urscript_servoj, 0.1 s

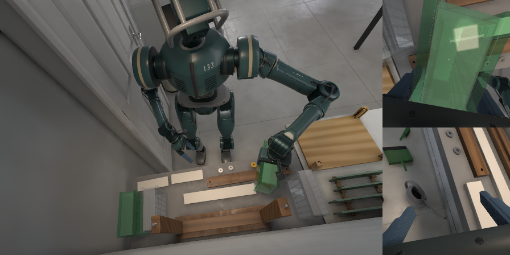R joints -27 18 -18 121 -144 50 -91, 293 -72 46, 42 60 -68, 83 5 56, 110. L joints 52 63 -54 114 -106 97 31, 409 304 219, 2 1 -100, -23 -97 -1, 80. Torso joints 488. Base. Camera 679 111 1076, -47 -16 -87, -5 99 -16
servoj([-0.4781, 0.3146, -0.3160, 2.1132, -2.5213, 0.8756, -1.5840]) # right
rq_move(0) # right
servoj([0.9002, 1.0992, -0.9457, 1.9883, -1.8479, 1.6871, 0.5428]) # left
rq_move(70) # left
set_torso([0.488])
set_base([0.000, 0.000, 0.0000])

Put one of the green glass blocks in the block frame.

servoj([-0.4809, 0.3170, -0.3151, 2.1111, -2.5171, 0.8692, -1.5878]) # right
servoj([0.9773, 0.9795, -0.9587, 2.0131, -1.8349, 1.7770, 0.5019]) # left
rq_move(101) # left
set_base([0.000, 0.000, -0.0002])
